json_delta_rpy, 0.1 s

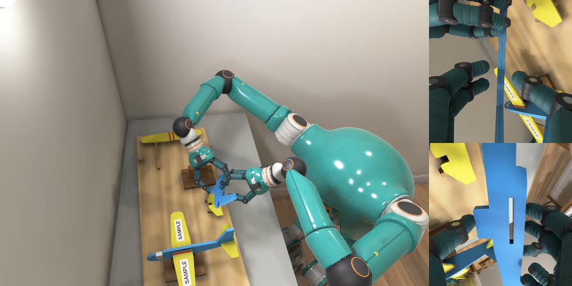R 439 -222 153, -16 67 -73, -82 32 48, 55, tips 0 -37 146, 12 35 147, -12 35 147. L 443 -151 204, 55 -55 -63, -17 66 -73, 25, tips 0 22 145, 12 -21 147, -12 -21 147. Base. Camera 825 348 1022, -39 -60 -70, -84 54 1

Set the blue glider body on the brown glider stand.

{"right": {"grip": 0.41}, "left": {"position": {"x": 4.2, "y": -3.4, "z": -4.8}, "grip": 0.13, "thumb": {"thumb_x": 0.0, "thumb_y": -1.3, "thumb_z": 0.0}, "index": {"index_x": 0.0, "index_y": 1.3, "index_z": 0.0}, "middle": {"middle_x": 0.0, "middle_y": 1.3, "middle_z": 0.0}}}
